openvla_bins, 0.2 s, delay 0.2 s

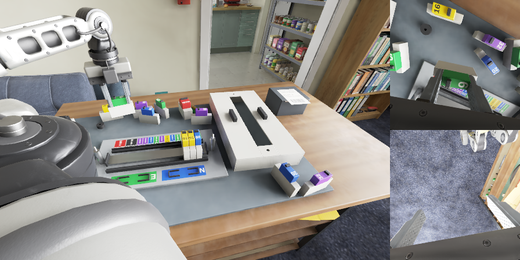R 430 203 -69, 0 77 64, -66 -48 58, 110. L -237 -91 541, 0 76 64, 91 -26 32, 42. Base. Head 49 40. Camera 411, 0 -77 -64

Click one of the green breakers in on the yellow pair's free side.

128 128 128 128 128 128 255 139 130 121 128 150 147 67 128 128 128 128 128
